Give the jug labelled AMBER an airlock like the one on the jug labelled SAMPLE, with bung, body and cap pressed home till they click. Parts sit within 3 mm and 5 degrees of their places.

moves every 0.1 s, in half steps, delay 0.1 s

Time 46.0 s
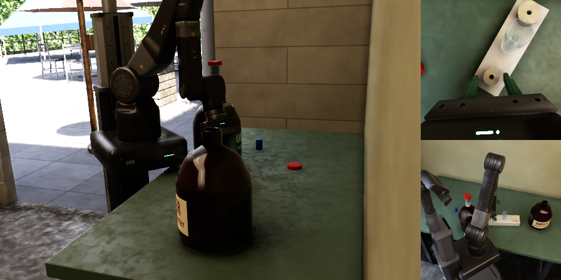C515 R510607559517594470413500451056e497461563

R498504499
hold
hold
hold
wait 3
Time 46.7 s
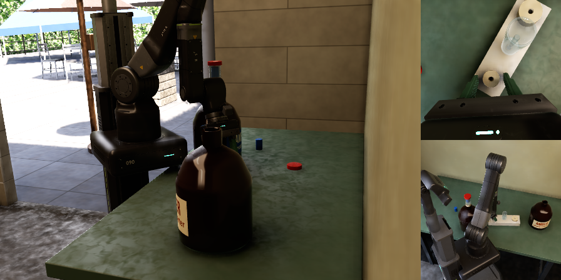C515 R510607559517594470413500451056e497462562

R497498501
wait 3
R497498501500500500460
R497498501500500500460
R499500502500500500460
R500500500
R500500500500500500460
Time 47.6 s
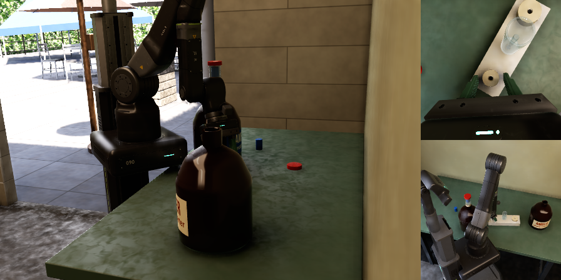C515 R510607559517594470413500451050e497462562

R498498499500500500490
R498498499500500500490
R497494501500500500490
R497484501500500500490
